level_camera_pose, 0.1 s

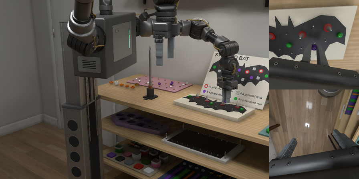R 97 228 1095, 0 100 0, 38 0 92, 110. L 489 605 1746, 0 100 0, 49 0 -87, 17. Base. Camera 679, -1 29 96, 100 2 0
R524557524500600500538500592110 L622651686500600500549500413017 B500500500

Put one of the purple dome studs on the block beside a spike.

L622652687500600500549500413000
